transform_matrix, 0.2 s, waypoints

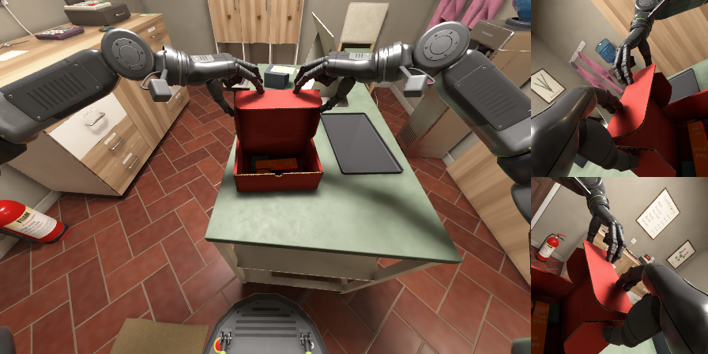R 590 -113 222, 24 46 -86, 27 81 51, 65, tips 14 12 125, 24 91 126, 7 92 125, -10 40 61, -21 39 55. L 583 56 221, 27 -44 -86, -34 79 -51, 74, tips 13 -5 126, 24 -93 126, 7 -93 125, -10 -41 59, -21 -40 54. Base. Head 0 41. Camera 167 1 444, 62 0 -78, 1 -100 0
right matrix: -0.932 0.275 0.236 0.590 0.356 0.812 0.462 -0.113 -0.064 0.514 -0.855 0.222; gripper: 0.065; thumb: 0.014 0.012 0.125; index: 0.024 0.091 0.126; middle: 0.007 0.092 0.125; ring: -0.010 0.040 0.061; little: -0.021 0.039 0.055
left matrix: -0.901 -0.341 0.268 0.583 -0.430 0.787 -0.443 0.056 -0.059 -0.514 -0.856 0.221; gripper: 0.074; thumb: 0.013 -0.005 0.126; index: 0.024 -0.093 0.126; middle: 0.007 -0.093 0.125; ring: -0.010 -0.041 0.059; little: -0.021 -0.040 0.054
base: 0.000 0.000 0.000
head: 0.005 0.716

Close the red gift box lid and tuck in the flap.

right matrix: -0.908 0.319 0.271 0.590 0.415 0.776 0.476 -0.109 -0.058 0.544 -0.837 0.219; gripper: 0.061; thumb: 0.015 0.013 0.125; index: 0.024 0.086 0.126; middle: 0.007 0.085 0.125; ring: -0.010 0.041 0.060; little: -0.021 0.040 0.054
left matrix: -0.872 -0.379 0.309 0.583 -0.486 0.747 -0.455 0.051 -0.058 -0.547 -0.835 0.218; gripper: 0.072; thumb: 0.015 -0.006 0.126; middle: 0.006 -0.091 0.125; ring: -0.011 -0.041 0.060; little: -0.021 -0.041 0.054
head: 0.003 0.717
